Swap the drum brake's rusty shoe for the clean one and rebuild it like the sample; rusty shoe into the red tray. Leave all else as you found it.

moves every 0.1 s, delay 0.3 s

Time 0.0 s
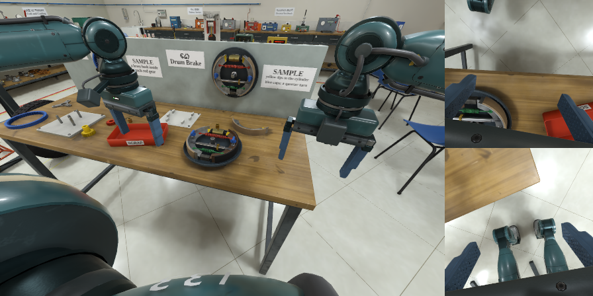C539 R548564314500600499591500458110e604519266 L448564340500600501409500542110e388513294 E526540

hold
B501501502
B504505506
B508511513
B513517519
B516521526
B520526531
B522530536
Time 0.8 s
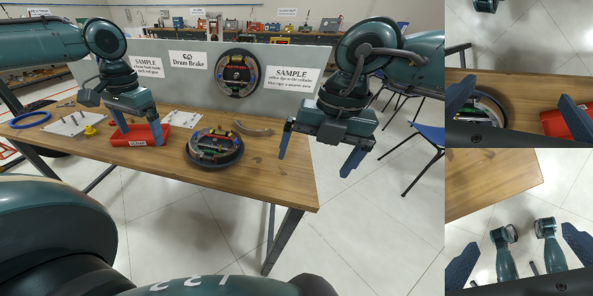C539 R548564314500600499591500458110e604519267 L448564340500600501409500542110e388513294 E526540

B525534540
B527536543
B528538545
B528539546
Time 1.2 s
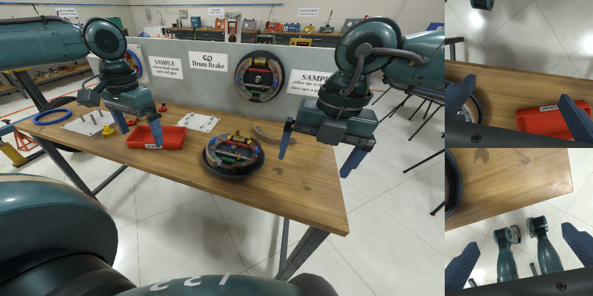C539 R548564314500600499591500458110e604519267 L448564340500600501409500542110e388513294 E526540

B528539547
B528538546
B527537545
B526536542
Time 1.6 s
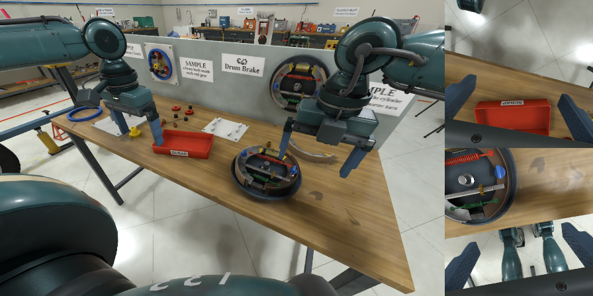C539 R548564314500600499591500458110e602519271 L448564340500600501409500542110e386513294 E526540

B524532538
B522529535
B519524530
B515520524
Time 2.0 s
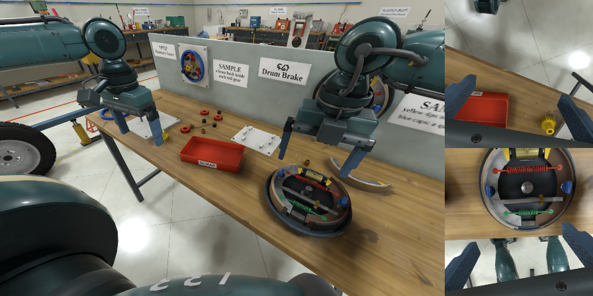C539 R548564314500600499591499458110e603519269 L448564340500600501409500542110e387513294 E526540

B511514517
B507509511
hold
hold
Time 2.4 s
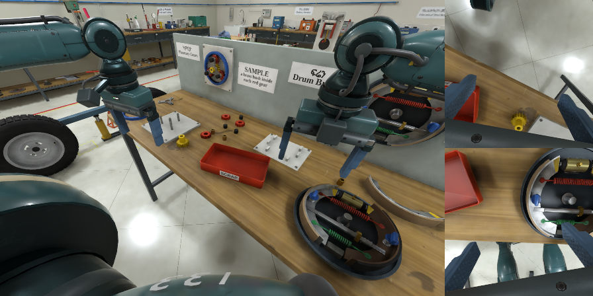C539 R548565314500600499591499458110e604519267 L448564340500600500409500542110e388513294 E526540

hold
hold
hold
E498500
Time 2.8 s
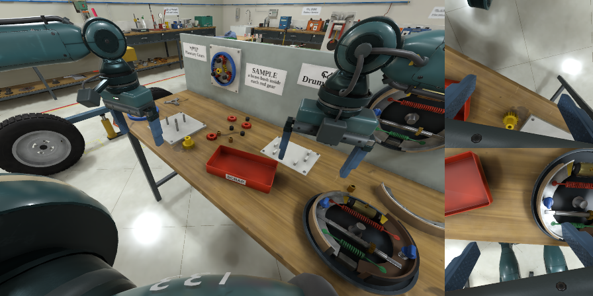C539 R548564314500600499591499458110e604519266 L448564340500600500409500542110e388513294 E526540

E483501
E455503
E420505
E388507
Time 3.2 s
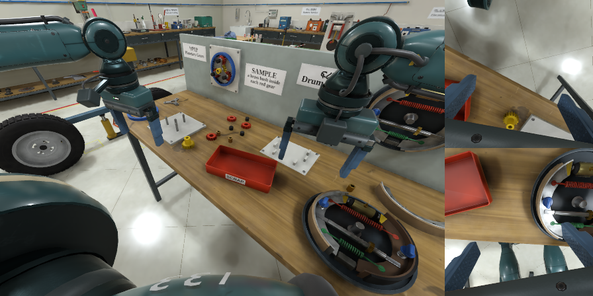C539 R548564314500600499591500458110e604519267 L448564340500600501409500542110e388513294 E526540

E367508
E361508
E371507
E395506
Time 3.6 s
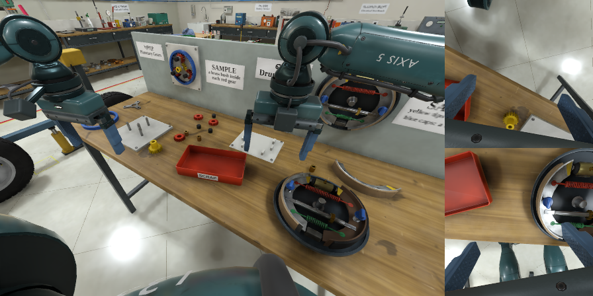C541 R517564325500600499599500490110e586518299 L414563316500600501400500510110e373513253 E506541

E430504
hold
hold
hold
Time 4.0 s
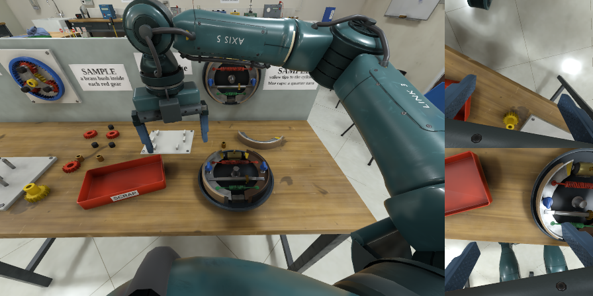C542 R467563320501600500591500541110e540518332 L382563262500600501409500459110e379512186 E476542

hold
hold
hold
R506501502500503500497 L500500500500500500493
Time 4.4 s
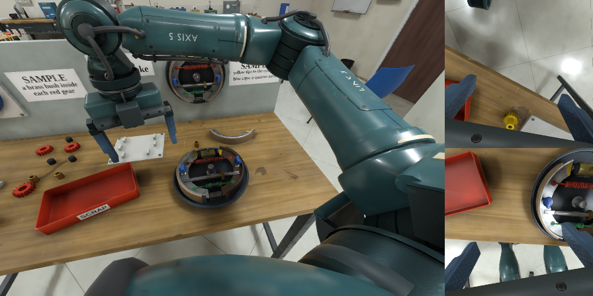C543 R460563317501600500587500549110e532518335 L380563251500600500413500451110e383512176 E472543

R513502503500507500490 L500500500500500500487
R522503506500512500500
R529503508500516500494 L500500500500500500492
R533504510500518500500
R533504510500519500493 L500500500500500500494
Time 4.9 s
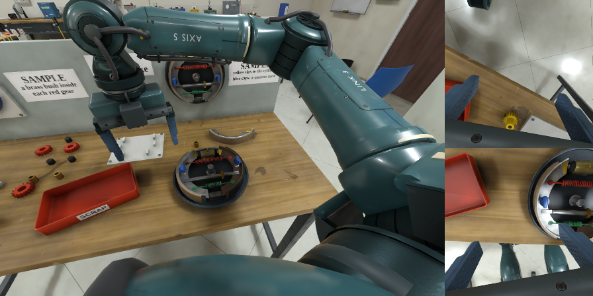C543 R463564318501600500590500543100e537518336 L380563251500600500413500451097e383512176 E471543

R533504509500519500500
R533504509500518500493 L500500500500500500492
R533504510500518500500
R533504510500519500493e535501495 L500500500500500500487
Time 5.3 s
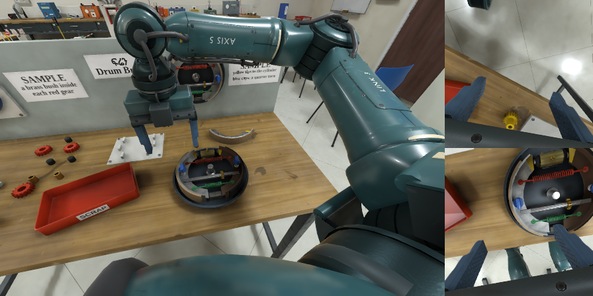C543 R475565322500600500598500521087e548519337 L380563251500600501413500451084e383512176 E471543

R534504509500519500500
R533504509500518500494 L500500500500500500483
R533505510500518499500
R533505510499518499493 L500500500500500500488
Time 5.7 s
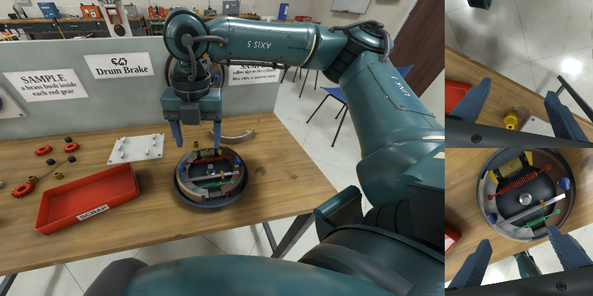C543 R490567326500600500600500490073e566521336 L380563251500600501413500451064e383512176 E471543

R534504509499519500500
R534504509500519500493 L500500500500500500494
R534504510500519500500
R533504510500518500494 L500500500500500500493
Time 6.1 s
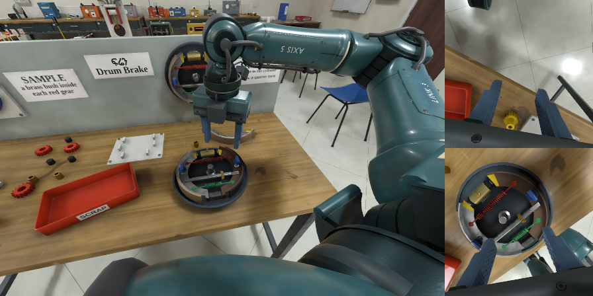C543 R504569330500600499594500465060e581524332 L380563251500600501413500451043e383512176 E471543

R533504510500518500500
R533505509500519499493 L500500500500500500494
R533505509500519499500
R533504510500518500493 L500500500500500500494
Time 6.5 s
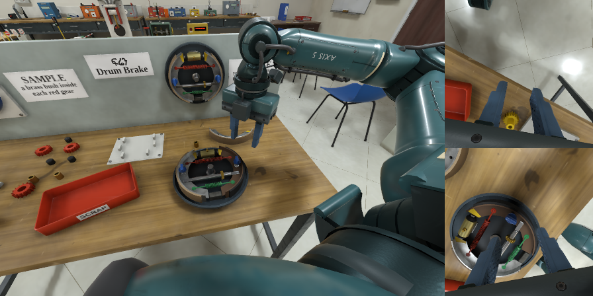C543 R517571334500600499583500444047e591527327 L380563251500600501413500451030e383512176 E471543

R533503510500518500500
R533504509500518500493
R533504509500518500500
R534504510500519500494
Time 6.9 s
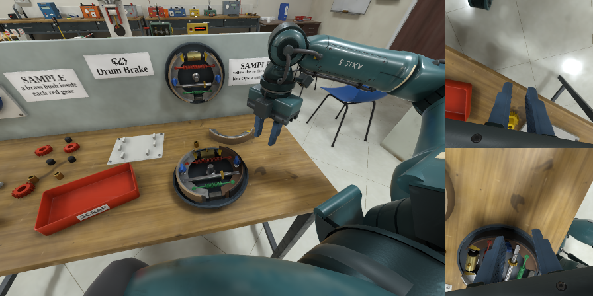C543 R532573338500600499562500421033e604533317 L380563251500600501413500451018e383512176 E471543

R534504510500519499500
R532505509500518499497
R525503507500514500500
R517502505501509500500
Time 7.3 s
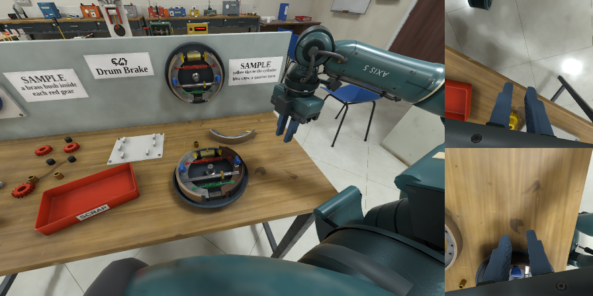C543 R546574342499600499538500408020e612536308 L380563251500600501413500451018e383512176 E471543

R509501502
R503501501500502500500
R500500500
hold
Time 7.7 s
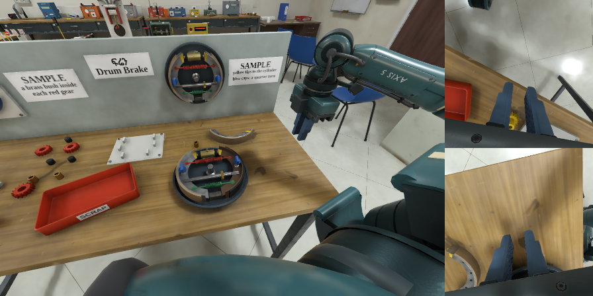C543 R556576345500600500521500402017e615538303 L380563251500600501413500451018e383512176 E471543

hold
hold
L500502500501500499500
L501504501502501497500
L501506501503502495500e498511495
